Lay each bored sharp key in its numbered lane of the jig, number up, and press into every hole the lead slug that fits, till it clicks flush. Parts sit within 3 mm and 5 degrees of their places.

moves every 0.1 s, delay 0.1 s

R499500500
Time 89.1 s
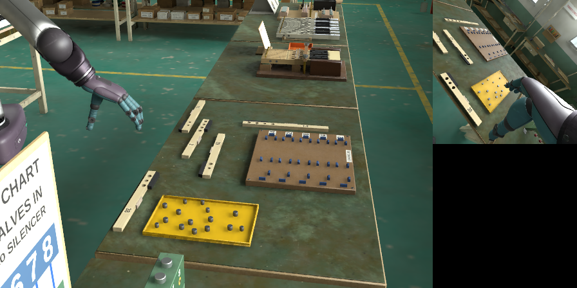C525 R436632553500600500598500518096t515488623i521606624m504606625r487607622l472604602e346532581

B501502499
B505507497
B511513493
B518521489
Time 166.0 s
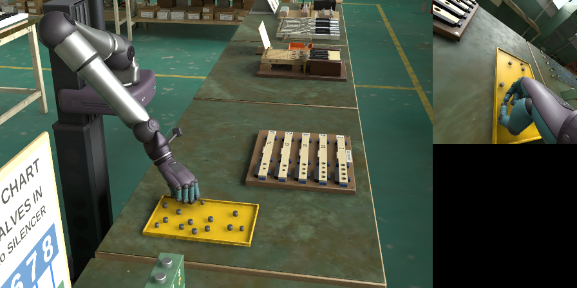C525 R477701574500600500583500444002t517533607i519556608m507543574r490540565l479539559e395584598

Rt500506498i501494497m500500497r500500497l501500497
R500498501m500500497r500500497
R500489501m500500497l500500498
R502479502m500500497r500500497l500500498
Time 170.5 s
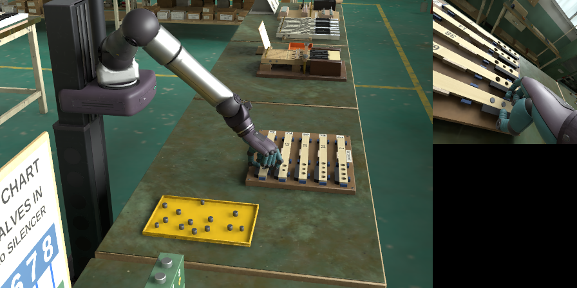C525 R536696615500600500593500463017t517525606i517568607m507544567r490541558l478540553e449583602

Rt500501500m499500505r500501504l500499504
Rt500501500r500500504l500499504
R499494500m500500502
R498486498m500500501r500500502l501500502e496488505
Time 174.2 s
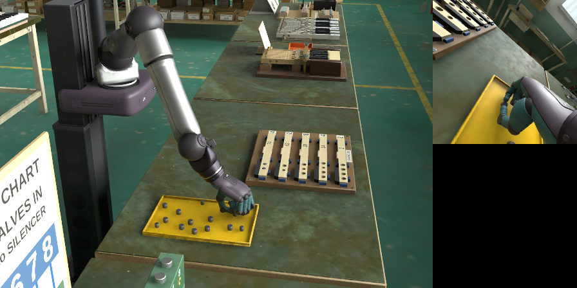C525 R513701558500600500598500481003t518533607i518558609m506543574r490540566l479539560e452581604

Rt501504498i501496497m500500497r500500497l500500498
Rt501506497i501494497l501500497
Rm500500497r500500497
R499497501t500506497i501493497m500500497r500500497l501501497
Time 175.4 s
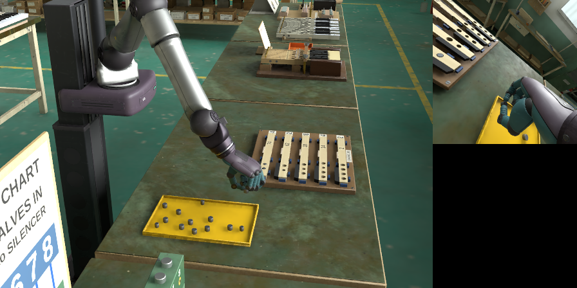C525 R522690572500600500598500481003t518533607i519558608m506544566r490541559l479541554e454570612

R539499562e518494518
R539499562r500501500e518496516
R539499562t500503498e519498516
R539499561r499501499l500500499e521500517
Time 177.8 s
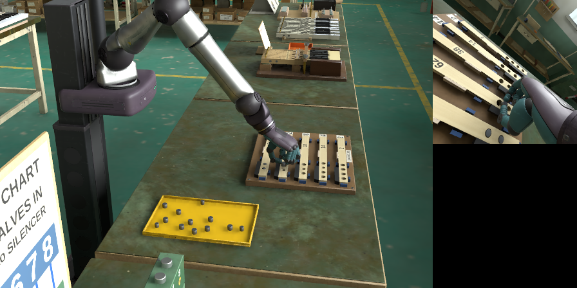C525 R552694618500600500598500481003t518533606i518558608m506544565r490542558l478541553e469573621

R500501503
R499503501
R499504500
R499505500
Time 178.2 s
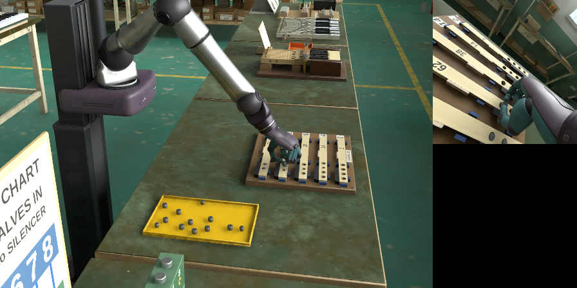C525 R552694620500600500598500481003t518533606i518558608m506544565r490542558l478541553e469574621

R499504500
R499503500
hold
hold
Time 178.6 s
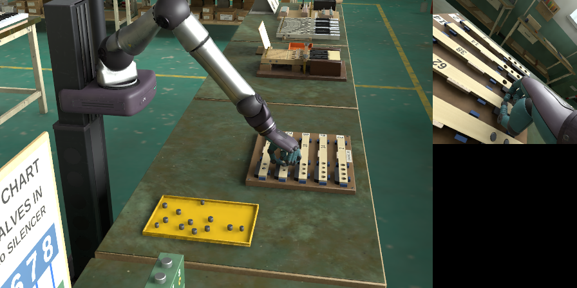C525 R553696620500600500598500481003t518533606i518558608m506544565r490542558l478541553e469576619

Rt500502499i501496498
Rt500501499i500499499
Rt500499500i500501500
Rt500497500i500503500
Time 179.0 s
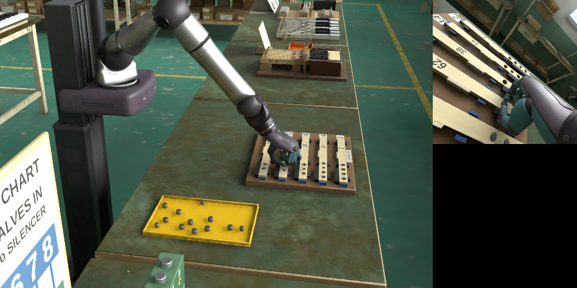C525 R553696620500600500598500481003t518533607i518558608m506544565r490542558l478541553e469576619

Rt500494500i499505500
Rt499492500i498511500m500499504r500500502l500500502
Rt499496500i498511500m500500506
R499499501i499507500m500500506r501497504l501498503
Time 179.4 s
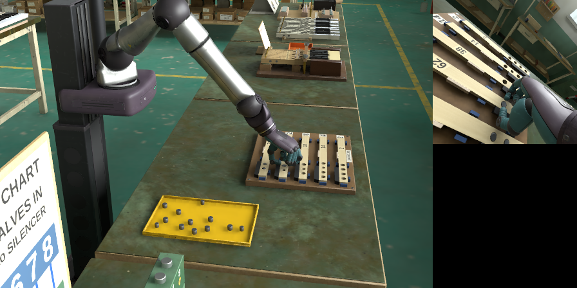C525 R553696619500600500598500481011t518527606i518563608m506544566r490542559l478541553e469576619

Rt500501500i500500499m500500505r500498504l501498503
Ri500497500l501499503
R499497500m500500502r500500502
R497489499r500500502l500500502
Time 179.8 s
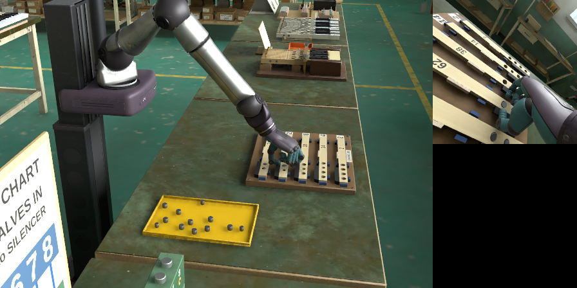C525 R552696620500600500598500481015t517526606i517568608m506544573r490540563l479539557e469576619

R493482496r500500502
R480480486
R465485476
R451492465
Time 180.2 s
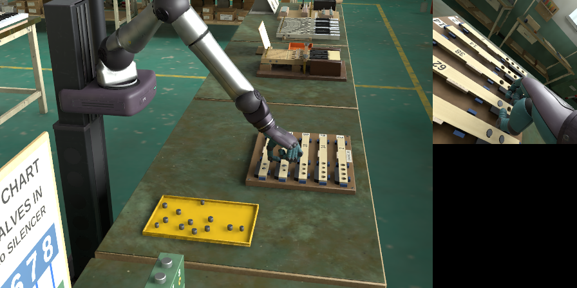C525 R551692618500600500598500481014t517527606i517567608m506544574r490540565l478539559e468571622

R445496461500499500500
R443499459
R443499460
R442500459
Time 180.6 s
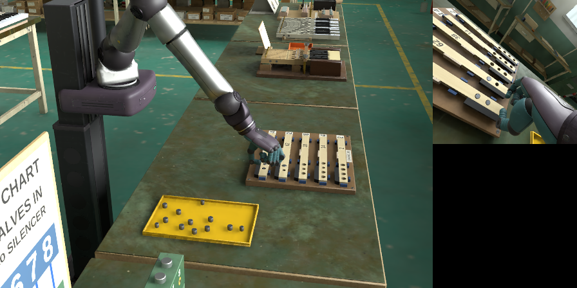C525 R534690605500600500598500482014t517527606i517567608m506544574r490540566l478539559e452568612

R442499460
R442500459
R442500459500499500500
R443500459e467496497
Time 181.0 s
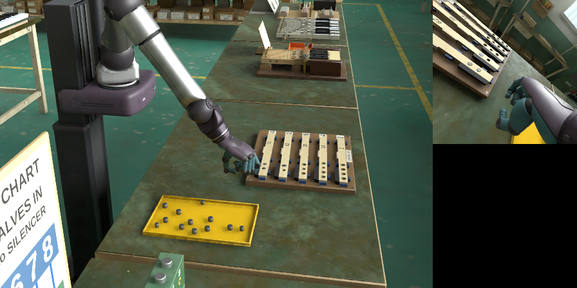C525 R513690590500600500598500482014t517527606i517567608m506544574r490540566l478539559e433567606

R444501460e471497497
R450510465e475506493
R459520472e477516486
R474526482e483523483
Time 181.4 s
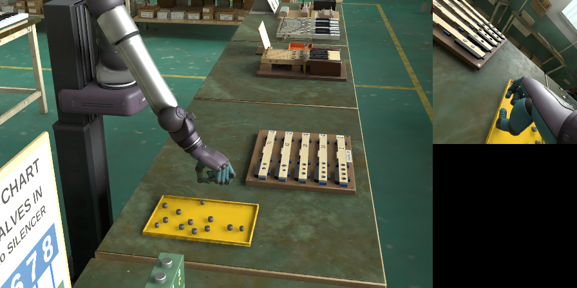C525 R496690577500600500599500483014t517527606i517567608m506544574r490540566l478539559e425567605

R487524491e489522485
R496516498
hold
hold
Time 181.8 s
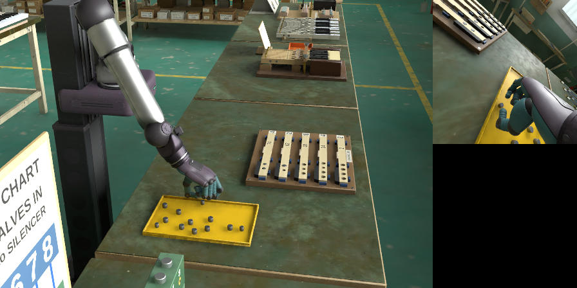C525 R490699572500600500599500483014t517527606i517567608m506544574r490540566l478539559e420574600

hold
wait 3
R500499502
hold
hold
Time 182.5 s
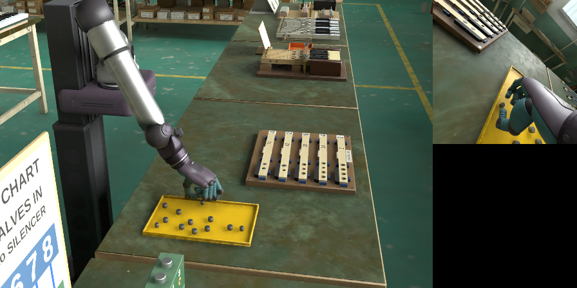C525 R490699573500600500599500483014t517527606i517567608m506544574r490540566l478539559e420574600

R500499501
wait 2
R500504501t500505500i501495500
R500508501
Ri501494500
R499504501i500494500
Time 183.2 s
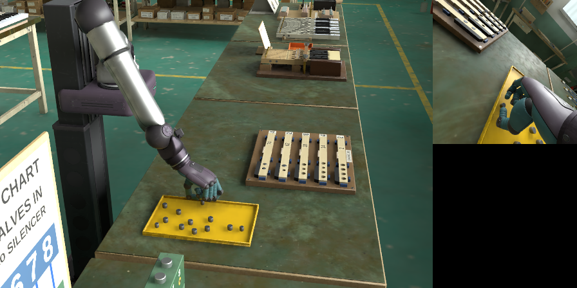C525 R490700573500600500599500483009t517530607i518564608m506544574r490540566l478539559e420576599

Rt500501500i500495500
Rt500502500i500494500
Rt500503500i501494500
Rt500504500i501494500
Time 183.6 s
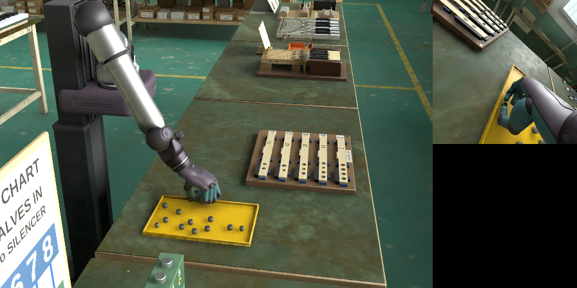C525 R490702573500600500599500483003t517532607i518558608m506544574r490540566l478539559e420577598

Rt500500499i500498498
Rt501502498i501497497m500500499r500501499
Rt501505497i501495496m500500497r500500497l501501498
Rt501506497
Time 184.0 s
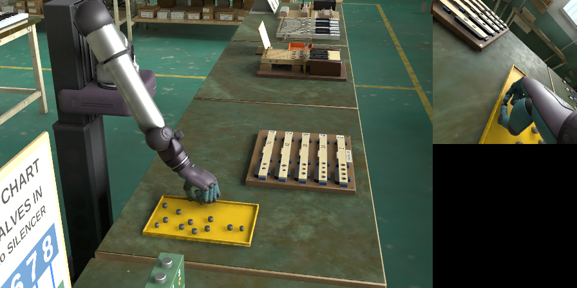C525 R490701573500600500599500483002t517533606i519555608m506544574r490540565l478539559e420577598

Rt500506497i501493496m500500497r500500497l501501497
R500497500t500505498i501494497m500500497r500500497
R500489501t500503499i501495498m500500497l500500498
R502478502t500502499i501496498m500500497r500500497l500500498
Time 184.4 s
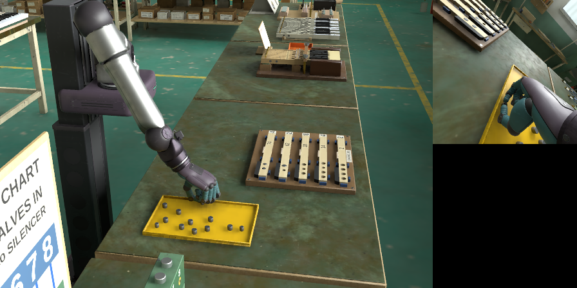C525 R490701573500600500599500483001t518534606i519555608m506544569r490540561l479540556e420576599

R513469509m500500497r500501498
R527466518l500501499
R543474528
R554485534
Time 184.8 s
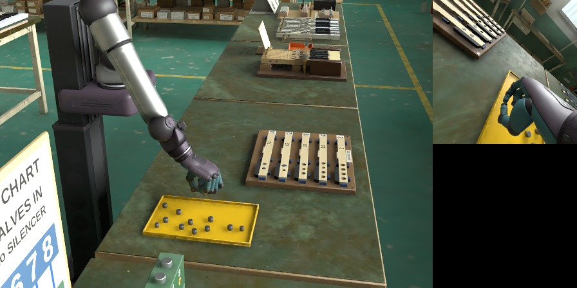C525 R494693575500600500599500483001t518534606i519555609m506544566r490541559l479540554e423569603

R560495538
R562499539
R562499539
R562499539
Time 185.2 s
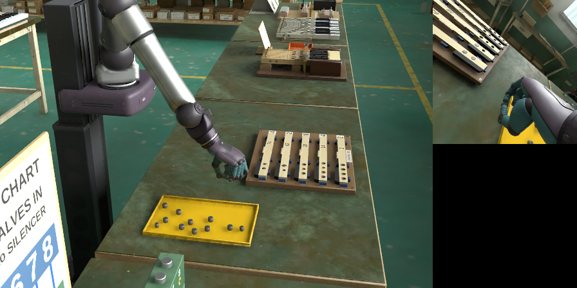C525 R513690587500600500599500483001t518534606i519555609m506544566r490541559l478541554e436567607

R562499539
R562499539
R559500537
R554502534
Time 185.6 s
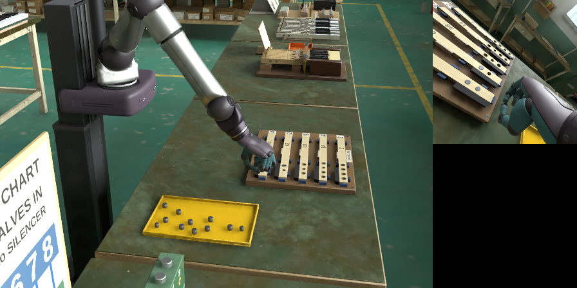C525 R534690600500600500599500483001t518534606i519555609m506544566r490541559l478541554e454568615

R539507525
R524512516
R510511507
hold
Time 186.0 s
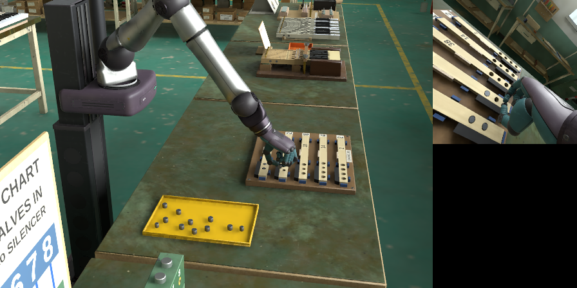C525 R549692609500600500599500483001t518534606i519555609m506544566r490541559l478541554e469570624

hold
hold
hold
hold
hold
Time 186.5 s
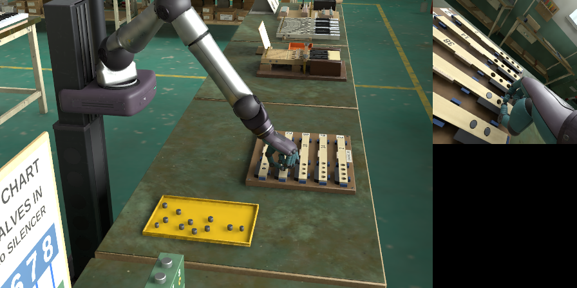C525 R550694610500600500599500483001t518534606i519555609m506544566r490541559l478541554e469572623

R498499500
hold
hold
R499500500
R499500500
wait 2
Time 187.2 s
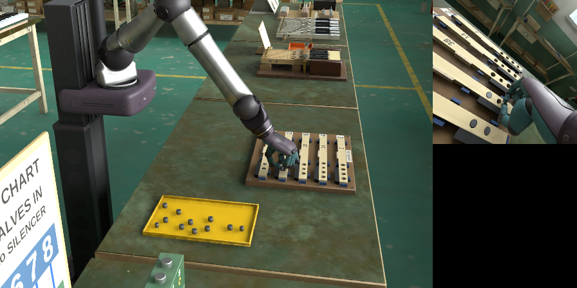C525 R550694610500600500599500483001t518534606i519555609m506544566r490541559l478541554e469572622

R501499503
R503499506
R505499508
R504500507
hold
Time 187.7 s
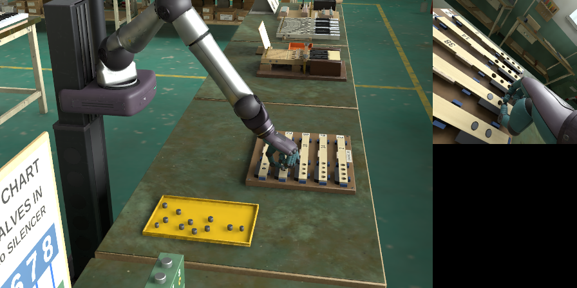C525 R551694611500600500599500483001t518534606i519555609m506544566r490541559l478541554e470572623

R501502502
R500503501
R500504500
R499504500
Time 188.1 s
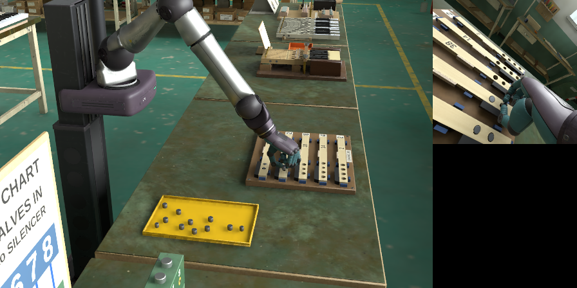C525 R552694612500600500599500483001t518534606i519555609m506544566r490541559l478541554e471573624

R499504500
hold
R499502500m500500501r500501500
Rt501502499
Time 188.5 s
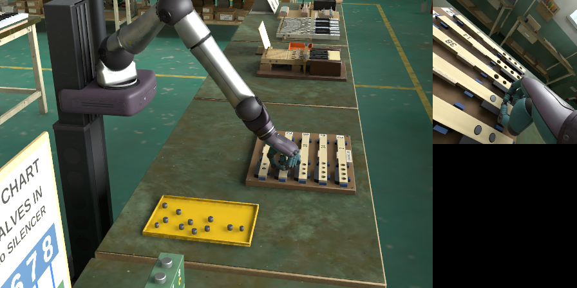C525 R552696612500600500599500483001t518534606i519555608m506544566r490541559l478541554e471574622

hold
hold
Rt500501500i500498499
Rt499500500i500500501
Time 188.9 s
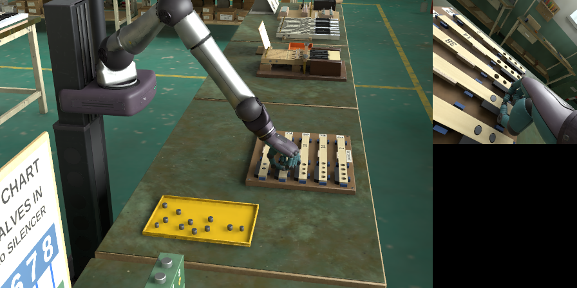C525 R552696612500600500599500483001t518534606i519555608m506544567r490542559l478541554e471574622

Rt500498500i500502500
Rt500496500i500505500
Rt499489499i498514499m500500502r500499502l500500501
Rt499491500i498515499m500500504r500500502l500500502
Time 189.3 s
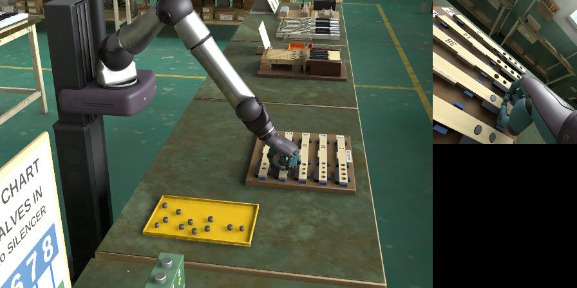C525 R552696612500600500599500483004t518532607i519557608m506544567r490542559l478541554e471574622

Rt499496500i498513499m500500505r500500502l500500503
Rt500501500i500503500m500500505r500500502l500500502
Ri500498500l500500502
R499498501m500500502r500500502
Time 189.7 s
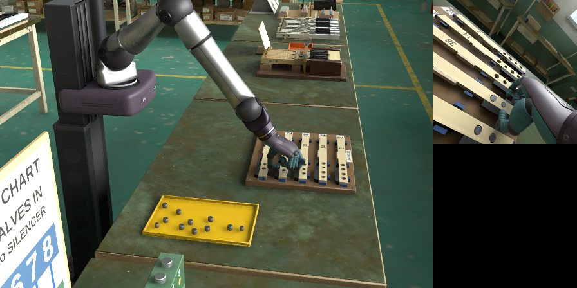C525 R552696612500600500599500483018t517525606i517572607m506544573r490541562l478541557e471574622

R498493500i500498500r500500502
R496484497l500499501
R487480488r500500502
R474482474e482484498
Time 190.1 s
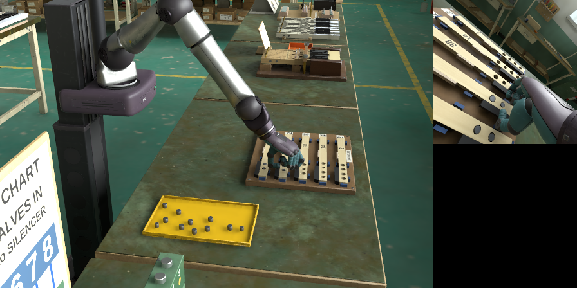C525 R551694612500600500599500483016t517525606i517569607m506544574r490541564l478540558e470573623

R461489460500501500500r500499501l501500501e471489484
R453494451r500499501e466494477
R450498448500502500500l501500501
R450499447l500499501
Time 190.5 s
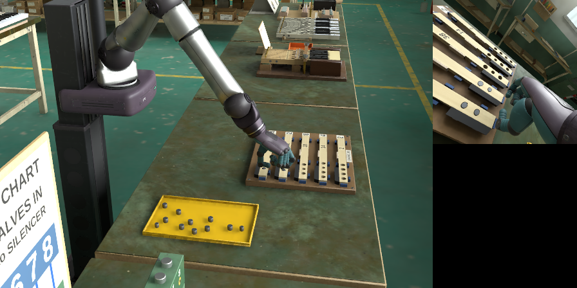C525 R541690600500600500598500482016t517525606i517569607m506544574r490540566l479540559e462568620

R450500447
R449500447500501500500
R449500447500501500500
R449499447500502500500e476503487
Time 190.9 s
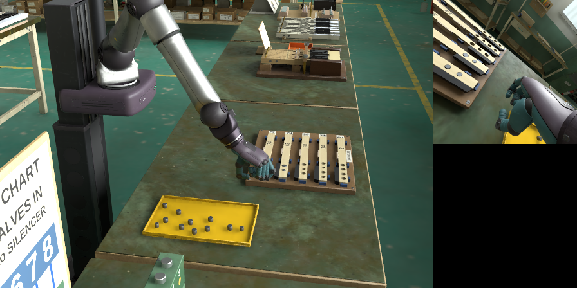C525 R525690582500600500598500481016t517525606i517569607m506544574r490540566l478539560e451568612

R449499447e479505488
R450499448e481507488
R452505451500501500500e482512485
R457515457
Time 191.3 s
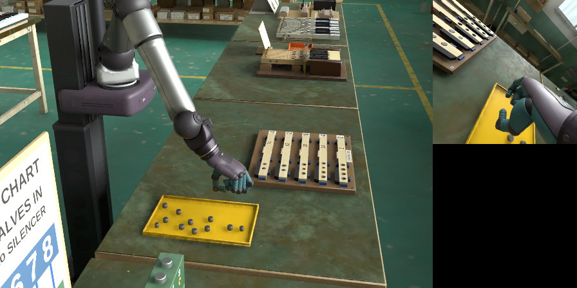C525 R506690562500600500598500479016t517525606i517569607m506544574r490540566l478539560e441571606

R468523468
R482526482
R492521493
hold
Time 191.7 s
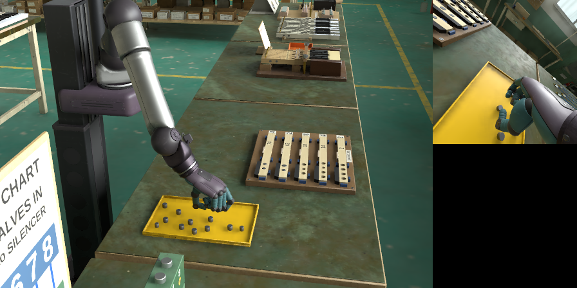C525 R496696551500600500598500479016t517525606i517569607m506544574r490540566l478539560e438577601

R499504501499501500500
hold
hold
hold
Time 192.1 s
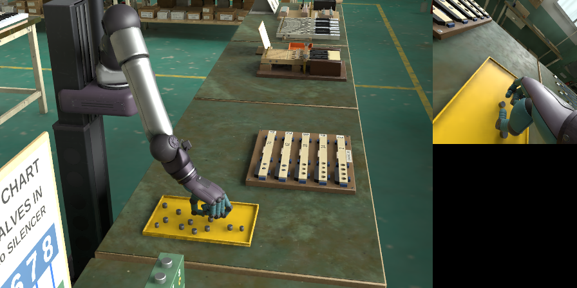C525 R496699551500600500598500478016t517525606i517569607m506544574r490540566l478539560e437579600

hold
hold
R500499502
R500498502
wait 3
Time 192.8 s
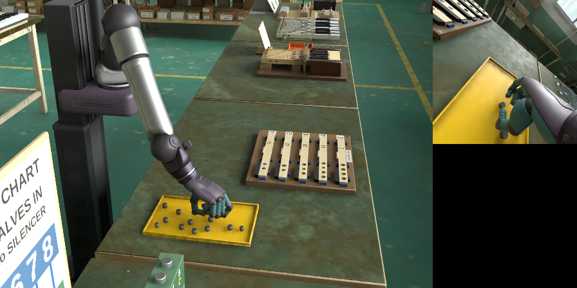C525 R496699551500600500598500478016t517525606i517569607m506544574r490540566l478539560e437579600

R500504501t500505500i500495500
R500508501
R500508501i500495500
R499504501500500500500i500495500
Rt500501500i500495500
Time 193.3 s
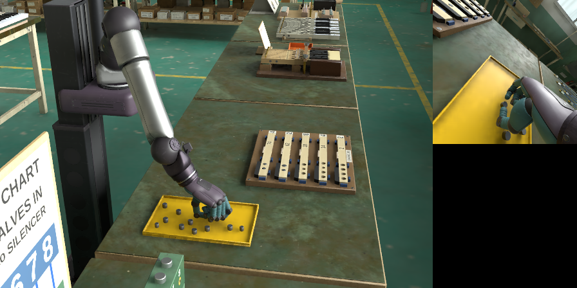C525 R496701551500600500598500478009t517530606i518564608m506544574r490540566l478539560e437580599

Rt500502500i500495500
Rt500503500i500495500
Rt500503500i500495500
Rt501500500i500499500
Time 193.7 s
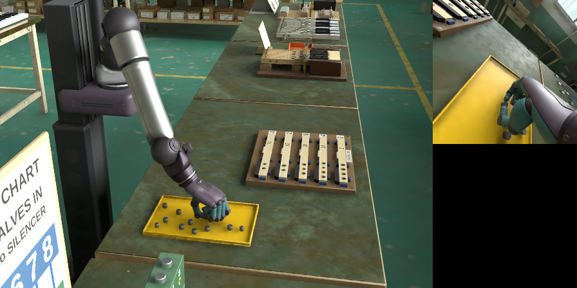C525 R496702551500600500598500478004t517532607i518558608m506544574r490540566l478539560e437581599

Rt501501499i501498498r500500499l500500499
Rt501504498i501496497m500500497r500500497l501500497
Rt500506497i501495497
Rm500500497r500500497l501501497
